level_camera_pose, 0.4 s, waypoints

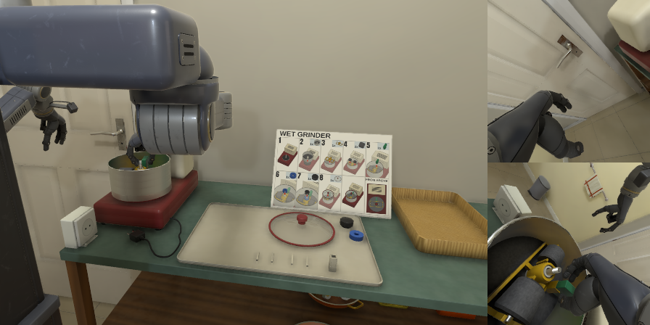R -352 366 1069, -3 95 31, -100 -1 -6, 30, tips 15 24 124, 24 69 125, 6 69 125, -10 42 63, -22 40 56. L -659 303 1064, -27 96 -1, 3 0 -100, 67, tips 15 -6 125, 24 -88 126, 7 -88 126, -10 -40 66, -21 -39 60. Base. Camera 542, 0 32 95, 100 -1 0
R412592517497595531400499494030t500500500i500500500m500500500r500500500l500500500 L335576516473596499503500400067t500500500i500500500m500500500r500500500l500500500 B500500500

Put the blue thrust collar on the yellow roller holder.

R412575517497595531400498494030i500501500r500498503l500500503 L335576516473596499503500400068
